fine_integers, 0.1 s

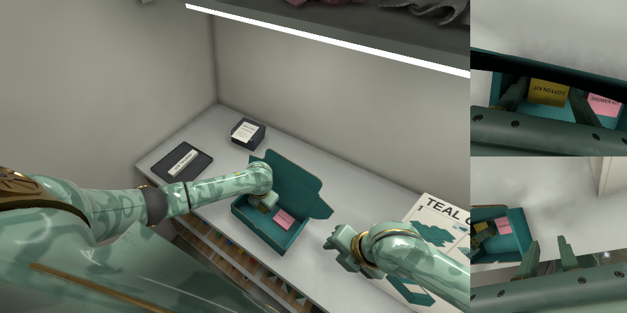R 358 -104 975, 17 21 -96, -22 -94 -24, 30. L 447 135 871, 22 -6 -97, -22 -98 1, 69. Base. Camera 89 39 1551, 56 32 -76, 50 -87 0
35828,-10383,97524,-28837,3576,-2103,3029,44667,13485,87134,30697,-3387,3457,6884,0,0,0

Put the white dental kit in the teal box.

35834,-10372,97526,-28839,3576,-2103,3029,44614,13432,89292,30698,-3387,3455,6884,-3,-6,0
